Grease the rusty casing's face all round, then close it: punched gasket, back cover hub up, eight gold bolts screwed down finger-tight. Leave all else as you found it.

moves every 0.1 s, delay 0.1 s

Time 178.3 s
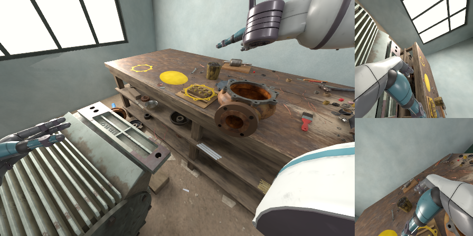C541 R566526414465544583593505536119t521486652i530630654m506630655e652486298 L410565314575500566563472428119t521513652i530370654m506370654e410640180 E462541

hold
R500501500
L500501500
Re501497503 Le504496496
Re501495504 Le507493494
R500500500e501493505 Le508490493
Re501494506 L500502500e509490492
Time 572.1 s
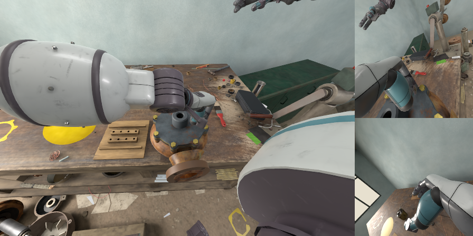C548 R572511419412538471469502595084t521506653i530610655m506610655e621453306 L525589332515599508433516427000t530445600i526439654m508445593e391516276 E462548

L500489501
L499486501
L498489503500496500500
L498496505500492500500
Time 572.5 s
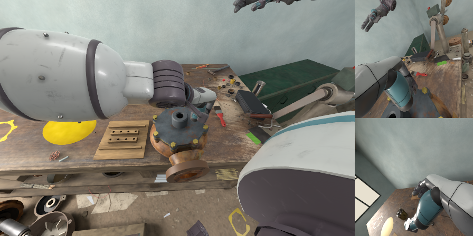C548 R572511419412538471469502595084t521506653i530610655m506610655e621453306 L525584333515599509434516426000t530445600i526439654m508445593e391513276 E462548

L498499509500487500500e504503505
L496498512500484500500
L495497513501481500500
L495498513501480500500
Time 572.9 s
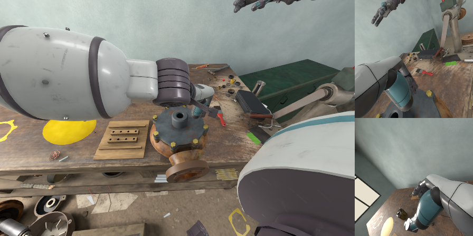C548 R572511419412538471469502595084t521506653i530610655m506610655e621453306 L523583337513599511451516414000t530445600i526439654m508445593e393515278 E462548

L495498513501480500500e512501510
L495498514501481500500
L495498514501481501500
L496499513501480501500
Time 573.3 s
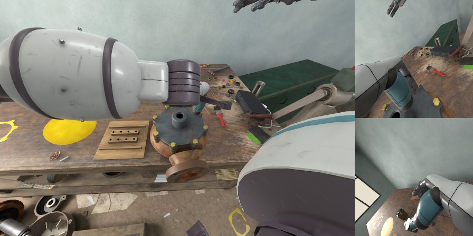C548 R572512419412538471469502595084t521506653i530610655m506610655e621453306 L520583343510599514476516404000t530445600i526439654m508445593e398516282 E462548

L496499514501480501500e518495513
L495501513501482500500e520497512
L496504509500486501500e515499510
L498507506500491501500e512502508
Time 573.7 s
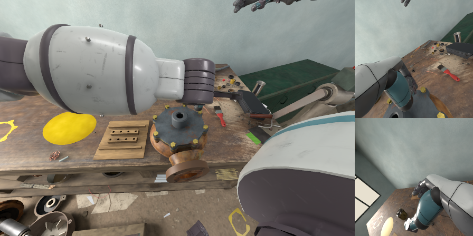C548 R572512419412538471469502595084t521506653i530610655m506610655e621453306 L518583347506599516500516401000t530445600i526439654m508445593e404515286 E462548

L499507503e508502505
hold
hold
hold
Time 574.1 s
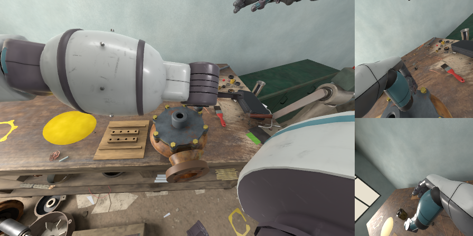C548 R572512419412538471469502595084t521506653i530610655m506610655e621453306 L518585348504599516503516401000t530445600i526439654m508445593e406516287 E462548

hold
L500500500500499500500
hold
L500500500
L500503499
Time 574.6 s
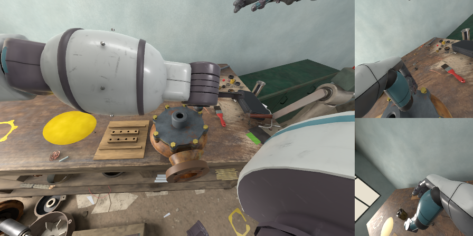C548 R572512419412538471469502595084t521506653i530610655m506610655e621453306 L518585348504599516504516401000t530445600i526439654m508445593e406516288 E462548

L499507499
L499510499
L500508500
L503505498e500509502
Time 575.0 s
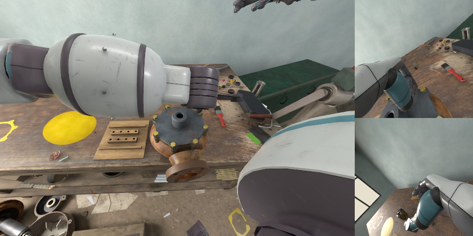C548 R572512419412538471469502595084t521506653i530610655m506610655e621453306 L518588348504599516504516401000t530445600i526439654m508445593e406518288 E462548

L509502496e502518505
L516500495e507529509
L521500497e513534512
L523500500i501505499e516528512
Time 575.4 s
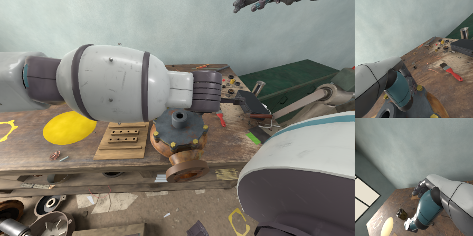C548 R572512419412538471469502595084t521506653i530610655m506610655e621453306 L522589347504599516504516401000t530445600i525434655m508445593e409528291 E462548

L522500501i501506498
L515500495501500500500i501506498
L507499482i500504499
L497500481
